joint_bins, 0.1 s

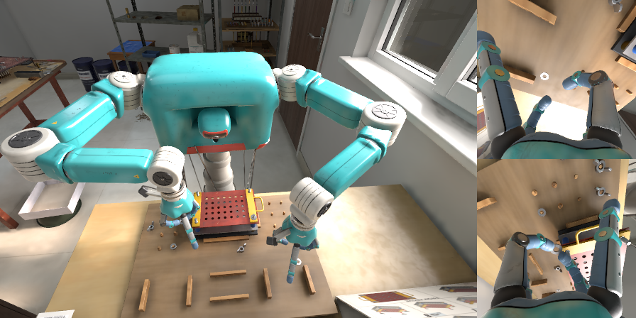R joints 83 43 -73 110 88 -88 -32, 406 -110 121, 0 0 -100, -43 91 0, 14, tips 0 -14 111, 84 0 118, 0 13 111, -87 0 116. L joints 83 50 -82 94 -89 78 -53, 492 190 78, -1 -1 -100, -39 -92 1, 28, tips 0 21 111, 96 0 109, 0 -21 111, -96 0 109. Torso joints 377. Base. Camera 767 -1 671, -73 10 -67, 12 99 1

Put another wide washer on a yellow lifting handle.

130 122 128 125 128 127 113 0 128 128 128 128 128 128 128 128 128 128 128 128 125 127 127 121 127 126 128 56 128 128 128 128 128 128 128 128 128 128 128 128 128 128 128 128
